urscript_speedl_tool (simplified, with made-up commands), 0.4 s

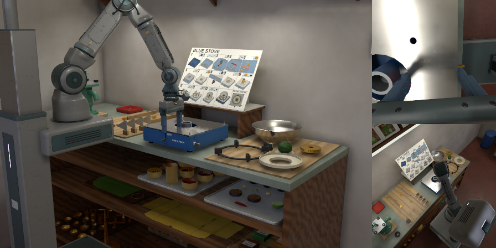R -62 425 1715, 0 100 0, -64 0 -77, 85. Base. Camera 508, 0 23 97, 100 0 0

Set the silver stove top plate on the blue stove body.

speedl(in_tool([0.000, 0.000, 0.004, -0.03, 0.00, 0.00]), a=5)
rq_move(27)
set_base([0.000, 0.000, 0.002])
